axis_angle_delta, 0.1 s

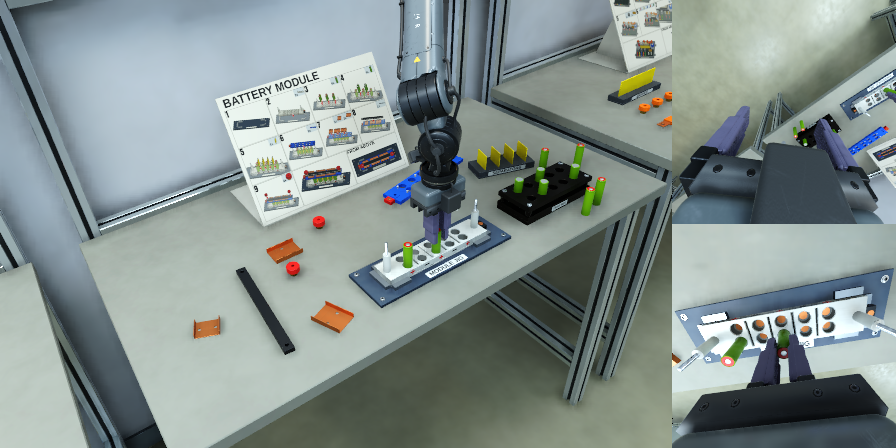R 344 -450 69, 0 0 -100, -78 62 0, 17. L 318 -39 348, 0 0 -100, 0 -100 0, 94. Base. Camera 1215 -317 747, -75 -30 -59, -31 95 -8

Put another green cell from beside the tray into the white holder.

right position: 0.0 0.0 -0.1; gripper: 2.8
left position: 0.0 0.0 0.0
base: 0.0 0.0 0.0
